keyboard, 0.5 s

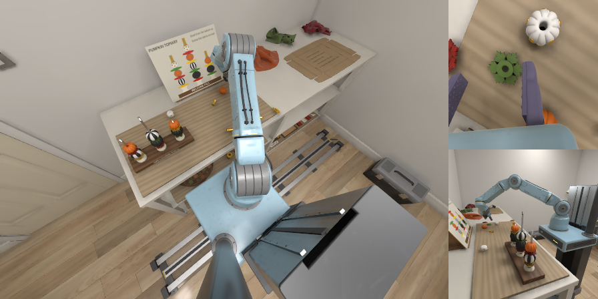R 78 624 757, 53 84 -13, -24 -1 -97, 66. Camera 702, 0 89 46, 100 0 0

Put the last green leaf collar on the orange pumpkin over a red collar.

> a7 f23 w4 e13
